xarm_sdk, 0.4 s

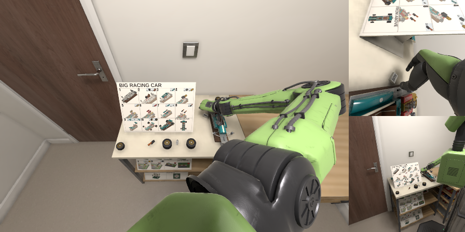R 400 -531 68, 17 -47 -87, 94 34 0, 24, tips 15 20 124, 15 73 125, 6 43 74, -10 40 66. Base. Head -38 52. Camera 109 -47 692, 49 -38 -79, -61 -79 0
arm.set_servo_cartesian([399.8, -531.2, 68.3, -179.8, 30.0, 109.8])
arm.set_gripper_position(211)
arm.move_thumb(15.0, 19.6, 124.4)
arm.move_index(15.1, 73.4, 125.1)
arm.move_middle(6.1, 43.4, 74.1)
arm.move_ring(-9.8, 40.4, 66.1)
base.move(0.0, 0.0, 0.0)
head.move(-37.9, 52.1)

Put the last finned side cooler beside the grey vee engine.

arm.set_servo_cartesian([399.1, -531.4, 51.9, -179.9, 30.0, 109.8])
arm.set_gripper_position(210)
arm.move_thumb(15.2, 19.6, 124.4)
arm.move_index(14.9, 73.4, 125.1)
arm.move_middle(6.0, 43.1, 74.0)
arm.move_ring(-9.8, 39.8, 65.6)
